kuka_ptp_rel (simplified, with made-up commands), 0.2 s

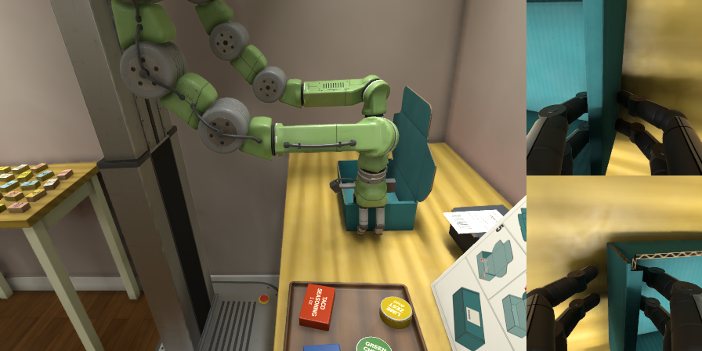R joints -3 -4 35 56 158 105 58, 491 -127 24, 0 20 -98, -2 98 20, 35, tips 19 -25 146, 18 26 146, -18 25 146, -18 -26 146. L joints -2 19 7 62 159 104 61, 558 126 31, 4 -20 -98, -2 98 -20, 5, tips 18 9 145, 18 -12 145, -18 -13 145, -18 7 144. Torso joints 807. Base. Camera 366 -829 521, -15 88 -44, 99 12 -10

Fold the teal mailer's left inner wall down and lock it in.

R: PTP_REL {A1 -2.61, A2 -1.17, A3 2.51, A4 1.84, A5 -5.79, A6 2.21, A7 2.84}
R: GRIP(58.2)
R: SET_thumb({thumb_x 0.0, thumb_y -11.5, thumb_z 0.0})
R: SET_index({index_x 0.0, index_y 10.8, index_z 0.0})
R: SET_middle({middle_x 0.0, middle_y 11.3, middle_z 0.0})
R: SET_ring({ring_x 0.0, ring_y -11.0, ring_z 0.0})
L: GRIP(0.0)
